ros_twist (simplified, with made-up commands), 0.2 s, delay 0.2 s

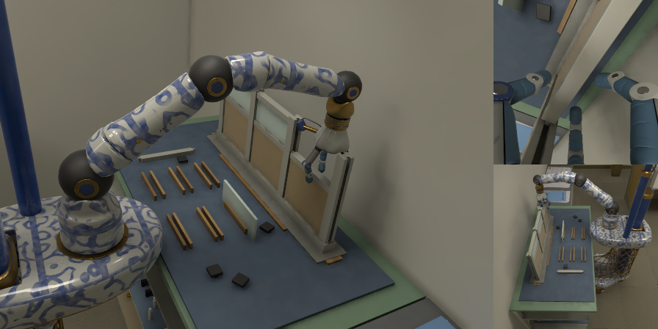R 638 -87 205, -1 4 -100, 100 0 -1, 58, tips 0 -42 146, 30 18 146, -30 17 146. Base. Camera -46 -853 818, 43 74 -51, 89 -46 9

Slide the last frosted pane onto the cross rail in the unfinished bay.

twist: {linear: {x: 0.000, y: 0.000, z: 0.183}, angular: {x: 0.00, y: 0.00, z: 0.00}}
gripper: {position: 0.038}
thumb: {thumb_x: 0.000, thumb_y: 0.036, thumb_z: 0.001}
index: {index_x: 0.005, index_y: -0.001, index_z: 0.003}
middle: {middle_x: -0.005, middle_y: 0.003, middle_z: 0.003}
cmd_vel: {linear: {x: 0.000, y: 0.000}, angular: {z: 0.00}}
